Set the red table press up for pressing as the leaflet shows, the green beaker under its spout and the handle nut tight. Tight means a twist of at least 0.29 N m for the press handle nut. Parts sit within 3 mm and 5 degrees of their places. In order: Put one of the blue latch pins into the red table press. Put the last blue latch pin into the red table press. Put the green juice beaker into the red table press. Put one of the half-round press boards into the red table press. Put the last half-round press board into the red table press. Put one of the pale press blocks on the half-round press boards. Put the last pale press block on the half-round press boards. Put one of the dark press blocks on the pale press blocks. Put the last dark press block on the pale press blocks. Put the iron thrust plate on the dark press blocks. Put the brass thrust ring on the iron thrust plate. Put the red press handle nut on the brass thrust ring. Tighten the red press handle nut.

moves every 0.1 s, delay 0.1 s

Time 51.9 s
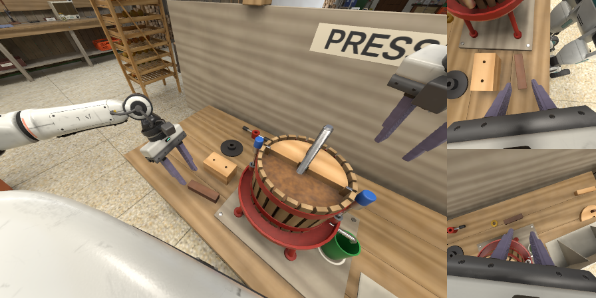C547 R592559303530595511534500406044e613498234 L470614322536591481453500412054e382547295

R538513481500518497500
R538516478500518497500
R537519475500518498500
R536520473500518498500
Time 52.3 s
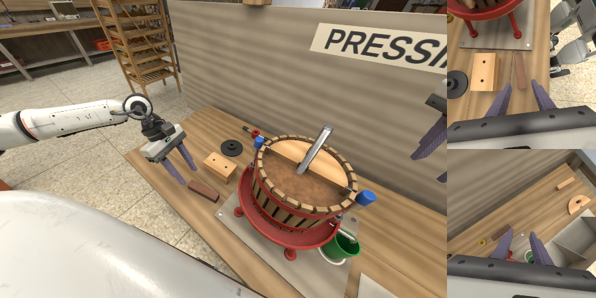C547 R609565294536593503506500400044e618501226 L470614322536591481453500412054e382547295

R534520472500518497500
R533521471499518497500e510511482
R533522470499518498500e509512481
R532523468499518498500e509514480
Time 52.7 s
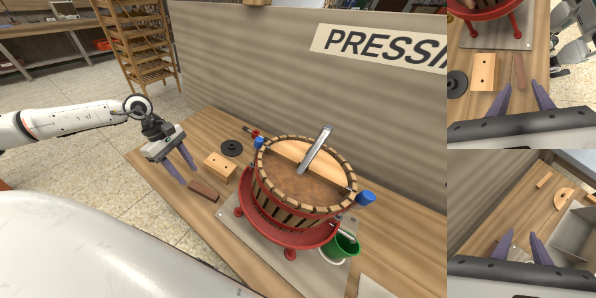C547 R625575281538592492479500402044e624507217 L470614322536591481453500412054e382548296

R532523467499518497500
R531524466499518497500
R531525465499518498500
R531525464499518498500
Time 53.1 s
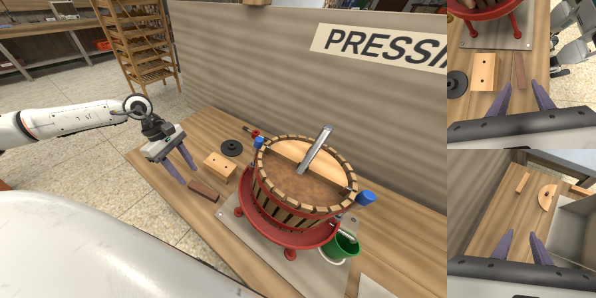C547 R639585266537591480453500412044e628514208 L470614322536591481453500412054e382547296

R531524464498518498500
R531523463498518498500
R531523463498518498500
R531523463498518498500e502521481
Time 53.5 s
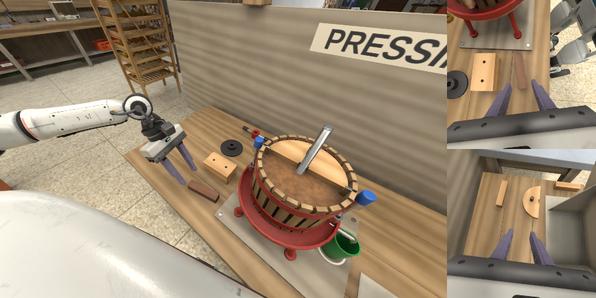C547 R653596250532589468430500429044e630523198 L470614322536591481453500412054e382547295

R531522463498518498500e501520483
R532522462498518498500
R532520464499517498500
R531518465499517499500
